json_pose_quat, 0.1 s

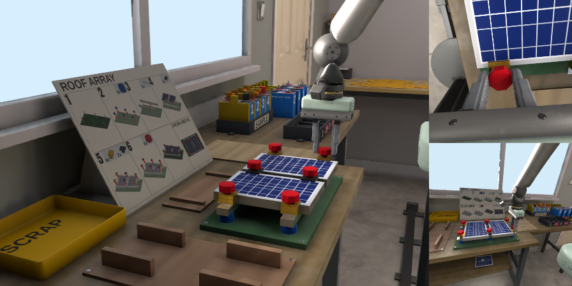R 251 -312 907, 0 0 -100, -1 -100 0, 30. Base. Camera 1302 -129 1197, -88 -39 -26, -40 92 -1
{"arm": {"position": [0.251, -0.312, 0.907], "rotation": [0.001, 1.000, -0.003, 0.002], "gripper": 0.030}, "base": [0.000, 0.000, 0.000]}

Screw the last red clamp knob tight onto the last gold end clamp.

{"arm": {"position": [0.251, -0.312, 0.906], "rotation": [-0.002, 0.970, -0.245, -0.001], "gripper": 0.021}}
